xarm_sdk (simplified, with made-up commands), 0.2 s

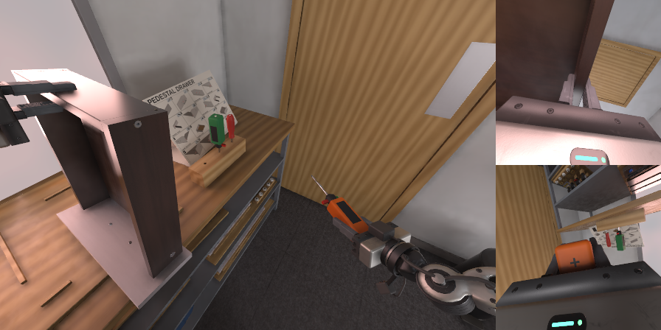R 379 -294 97, 89 23 -39, -25 97 0, 42. L 478 265 413, 76 -62 -18, 12 -14 98, 16. Base. Camera 126 -8 538, 75 -8 -66, -10 -99 0
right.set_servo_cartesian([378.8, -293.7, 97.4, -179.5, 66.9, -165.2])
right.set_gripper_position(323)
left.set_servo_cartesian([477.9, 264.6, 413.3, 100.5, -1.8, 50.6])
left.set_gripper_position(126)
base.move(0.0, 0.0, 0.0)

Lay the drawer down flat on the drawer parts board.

right.set_servo_cartesian([377.3, -293.9, 99.2, -179.4, 67.2, -165.1])
right.set_gripper_position(246)
left.set_servo_cartesian([465.1, 277.4, 431.5, 104.5, -1.8, 50.6])
left.set_gripper_position(2)
